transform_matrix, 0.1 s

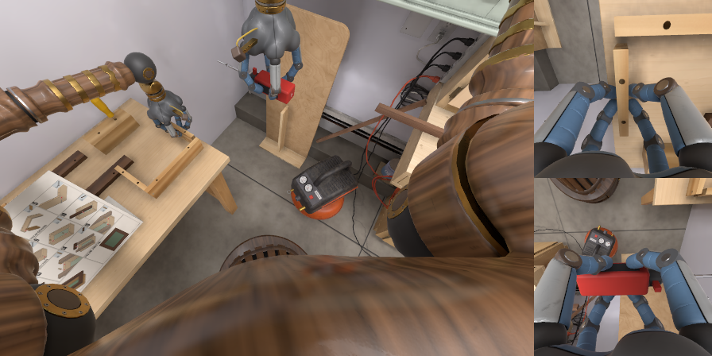R 544 -146 348, -1 -1 -100, 100 -9 -1, 46, tips 0 -36 177, 30 -9 175, -10 29 173, -34 6 175. L 717 201 58, 0 0 -100, -100 8 0, 22, tips 0 22 177, 19 -4 178, 2 -20 176, -20 3 177. Base. Camera 97 -16 743, 40 -11 -91, -26 -97 0
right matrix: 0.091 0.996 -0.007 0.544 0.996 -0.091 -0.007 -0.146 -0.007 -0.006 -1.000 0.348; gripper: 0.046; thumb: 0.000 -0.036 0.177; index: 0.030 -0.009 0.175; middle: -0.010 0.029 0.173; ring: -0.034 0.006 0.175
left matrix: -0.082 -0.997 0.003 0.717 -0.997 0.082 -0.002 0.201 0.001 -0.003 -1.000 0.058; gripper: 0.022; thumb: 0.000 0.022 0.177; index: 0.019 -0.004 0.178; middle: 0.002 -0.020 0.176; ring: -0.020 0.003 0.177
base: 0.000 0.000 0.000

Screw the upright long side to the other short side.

right matrix: 0.091 0.996 -0.007 0.544 0.996 -0.091 -0.007 -0.146 -0.008 -0.006 -1.000 0.349; gripper: 0.031; thumb: 0.002 -0.006 0.161; index: -0.006 0.000 0.151; middle: -0.001 -0.006 0.150; ring: 0.004 -0.008 0.148
left matrix: -0.082 -0.997 0.003 0.716 -0.997 0.082 -0.001 0.201 0.001 -0.003 -1.000 0.060; gripper: 0.007; thumb: 0.000 0.012 0.172; index: 0.002 0.005 0.169; middle: -0.003 -0.008 0.170; ring: -0.005 -0.004 0.169
